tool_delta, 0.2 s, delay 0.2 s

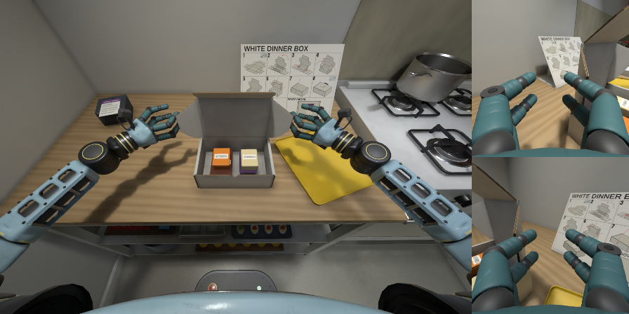R 195 347 434, -66 -1 75, 75 -1 66, 38, tips 18 -26 130, 19 28 131, -19 28 131, -19 -26 131. L -201 347 434, 66 -2 75, 75 1 -66, 37, tips 19 26 131, 19 -27 131, -19 -28 131, -19 26 131. Base. Head 0 52. Camera 1373, 0 79 61, 100 0 0

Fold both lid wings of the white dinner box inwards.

R499453513518500500513t500490501i500503500m500504500r500491501 L500546513483500500514t500510500i500496500m500496500r500508501 B500500500
